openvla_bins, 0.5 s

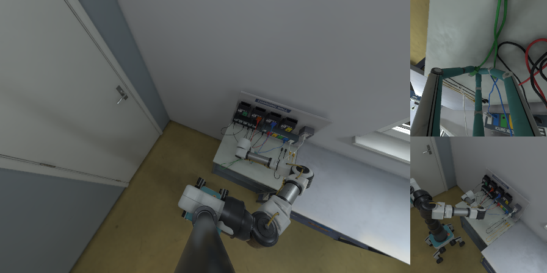R 417 193 1168, 50 48 72, 25 -88 41, 4, tips 0 -17 198, 2 2 200, -4 2 200. Base. Camera 1942, 0 -42 -91

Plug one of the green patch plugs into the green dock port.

107 112 91 130 111 89 89 128 128 128 128 128 128 128 128 128 128 128 128
